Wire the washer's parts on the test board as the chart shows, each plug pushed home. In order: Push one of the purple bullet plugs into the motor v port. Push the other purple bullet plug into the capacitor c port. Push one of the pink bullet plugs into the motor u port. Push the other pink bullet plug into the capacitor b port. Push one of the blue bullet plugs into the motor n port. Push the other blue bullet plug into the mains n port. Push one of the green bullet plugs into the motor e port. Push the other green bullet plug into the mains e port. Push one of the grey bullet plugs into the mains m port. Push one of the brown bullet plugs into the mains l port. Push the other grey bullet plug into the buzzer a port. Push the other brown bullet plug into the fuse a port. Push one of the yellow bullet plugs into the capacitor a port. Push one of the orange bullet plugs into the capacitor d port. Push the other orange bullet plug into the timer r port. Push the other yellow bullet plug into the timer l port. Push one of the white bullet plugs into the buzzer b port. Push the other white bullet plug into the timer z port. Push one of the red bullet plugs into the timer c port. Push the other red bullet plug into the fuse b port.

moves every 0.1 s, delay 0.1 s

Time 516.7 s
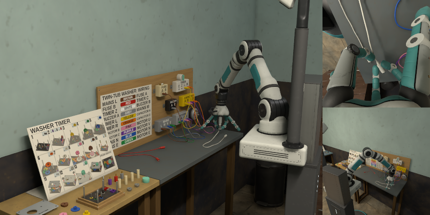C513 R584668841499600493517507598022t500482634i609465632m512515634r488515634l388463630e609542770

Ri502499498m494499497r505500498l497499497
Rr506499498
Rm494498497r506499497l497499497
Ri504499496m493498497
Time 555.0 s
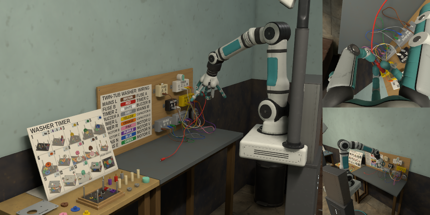C513 R556612815479591534454460579019t500483632i613463629m511514633r489514633l387463629e625519716

R478505545507493505500
R466510543506496504500m488499494
R458516539506499503500m487499494r513498494
R455519534504500503500
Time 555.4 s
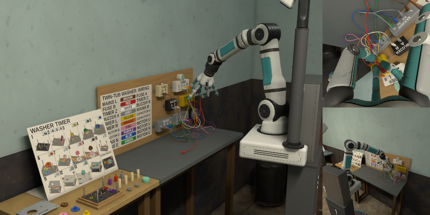C513 R547614835469586540449449569019t500483632i613463629m511514633r489514633l387463629e617521730

R459519528503500502500
R466517522r513498493
R474512516
R482506510
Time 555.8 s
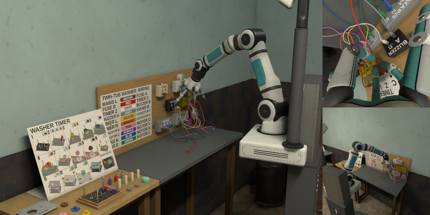C513 R528623849467584544449445567019t500483632i613463629m511514633r489514633l387463629e603530747

R488501506m486499494
R492498505r514498493
R495497504
R498498501
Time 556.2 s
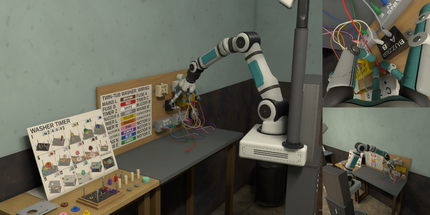C513 R523623853467583544450445566019t500483632i613463629m511514633r489514633l387463629e600532750

R500497499500500501500m486499493
R501494498501500501500
R503492498501500501500
R503491498502500501500
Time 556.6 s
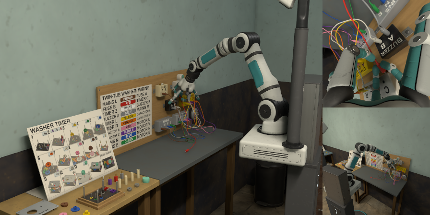C513 R523623853466583544450444566019t500483632i613463629m511514633r489514633l387463629e601531749

R503490498502500501500m485500493
R502489498502500502500t500500501r515498493
R503490498
R505493497
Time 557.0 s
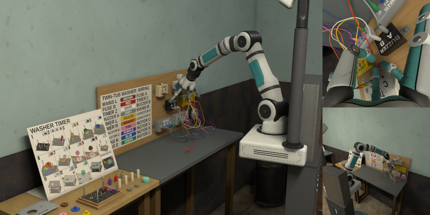C513 R524620852465582546451442565018t500484631i613463629m511513633r489513633l387463629e602530747

R508492496502499498500t500498502
R512484497504496495500t500498502r515498492
R514480500505490490500m484499492
R516485506504484484500t500499501r515499492
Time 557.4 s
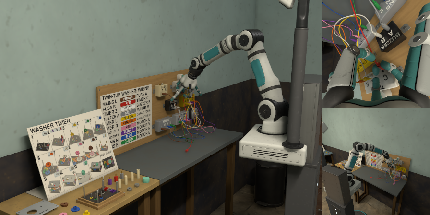C513 R527615851466581548447442562019t500483633i613463629m511515633r489514633l387463629e605528744

R514495510502482483500
R509507510500486488500m484498491r516499491
R505511506499492493500
R502507502499497497500
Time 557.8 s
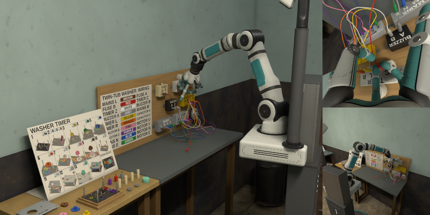C513 R532614855474586543422454544020t500482633i613463629m511515633r489514633l387463629e604530748

Rt500500499
hold
Rm484497491
hold
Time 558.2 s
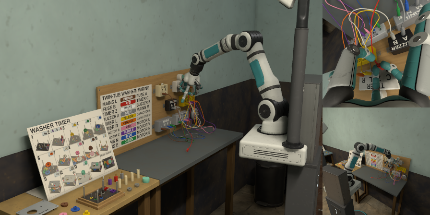C513 R532615855474587542421456543019t500482633i613463629m511515633r489514633l387463629e604530748

Rm483497490
R501499498r517499491
hold
Rt500501500
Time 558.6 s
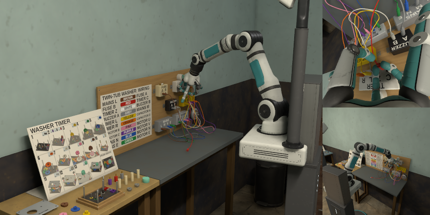C513 R532615855474587542421456543019t500482632i613463629m511515633r489514633l387463629e604530748

hold
Rt500501501m483496490
hold
Rr518499491
hold
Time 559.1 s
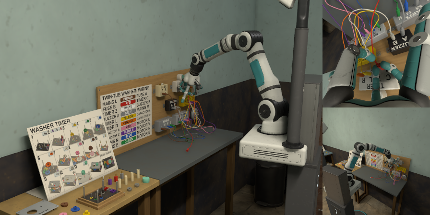C513 R532615855474587542421456543019t500483633i613463629m511515633r489514633l387463629e604530748

R500499500
R497498501500498500500t500500499
R494496502500495499500m482496489r518500491
R494496503
R494497504
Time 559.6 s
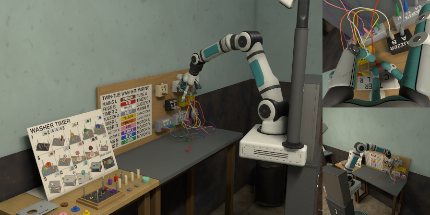C513 R531615855474587541419456540019t500483633i613463629m511515633r489514633l387463629e603530749

R495498503501500504500m482495489
R496497503502499507500
R497496503504499510500r519500492
R496497503505499512500t500499500r519501492
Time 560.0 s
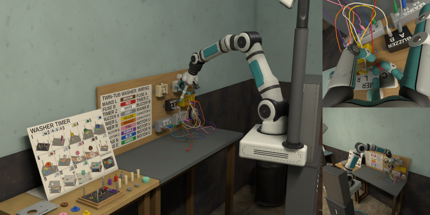C513 R529614857469585542421453539018t500483632i613463629m511513632r489513632l387463629e603531750

R497496503504499509500
R498496502t500499501m481499491r519503493
Rm481500491r519504493
Rm481501491
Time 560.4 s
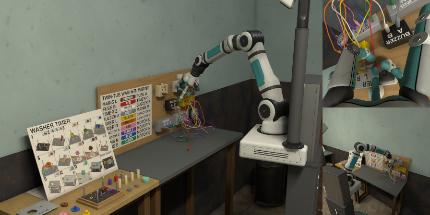C513 R528614858459580545426442535016t500483632i613463629m511511631r489511631l387463629e605530749

Rt500500502m480501492r519505494
Rm480502492r520505494
Rr520506493
Rm480503492r520506494
